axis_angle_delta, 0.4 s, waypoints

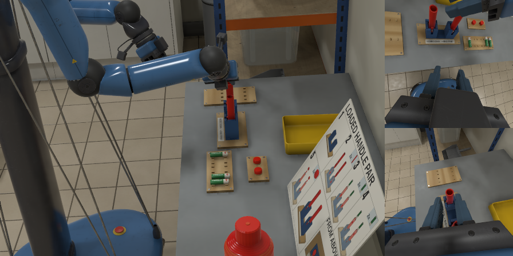R 502 26 176, 14 73 -67, 99 -9 11, 28. L 340 55 179, 49 -31 -82, -27 -94 19, 36. Base. Camera 509 -1600 1075, -6 84 -54, 100 2 -8

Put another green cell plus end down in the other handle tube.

right position: -2.2 -5.4 -1.2; rotation: -0.61 -0.50 0.61 33.2
left position: 0.0 0.0 0.0
base: 0.0 0.0 0.0
